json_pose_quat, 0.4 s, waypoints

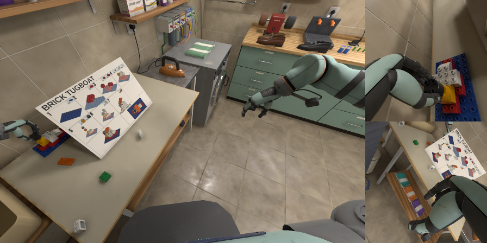R 399 -300 1124, -1 0 -100, 17 98 0, 32, tips 12 9 104, 13 69 105, 5 37 62. L 497 607 991, 2 -4 -100, -100 3 -2, 25, tips 12 -19 104, 18 -57 106, 3 -57 105. Base. Camera 81 -7 1501, 64 -7 -77, -11 -99 0
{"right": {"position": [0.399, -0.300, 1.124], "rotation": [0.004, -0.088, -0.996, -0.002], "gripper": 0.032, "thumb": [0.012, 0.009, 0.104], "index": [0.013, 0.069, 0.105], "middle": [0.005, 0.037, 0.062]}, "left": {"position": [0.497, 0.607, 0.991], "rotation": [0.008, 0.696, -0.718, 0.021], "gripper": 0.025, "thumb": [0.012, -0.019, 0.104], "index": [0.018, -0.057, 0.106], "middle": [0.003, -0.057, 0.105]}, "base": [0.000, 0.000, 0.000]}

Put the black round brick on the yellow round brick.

{"right": {"gripper": 0.031, "thumb": [0.012, 0.008, 0.104]}, "left": {"position": [0.496, 0.607, 0.986], "rotation": [0.007, 0.696, -0.718, 0.020], "gripper": 0.011, "thumb": [0.015, -0.035, 0.100], "index": [0.017, -0.046, 0.102], "middle": [0.003, -0.053, 0.104]}}
